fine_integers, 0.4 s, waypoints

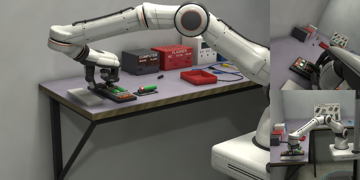R 611 291 22, 15 -25 -95, -5 -97 25, 1, tips 25 50 155, 26 84 157, 9 63 90, -14 58 81, -31 59 73. Camera -713 1162 471, 77 -58 -28, -61 -80 0
61146,29120,2249,28769,-505,2321,149,2494,5032,15450,2600,8364,15719,918,6258,9016,-1380,5840,8067,-3067,5876,7347

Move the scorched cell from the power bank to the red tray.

61239,29050,2902,28755,-492,2358,0,2595,6437,14795,2831,6944,14952,918,6396,8924,-1428,6144,7889,-3020,5880,7316
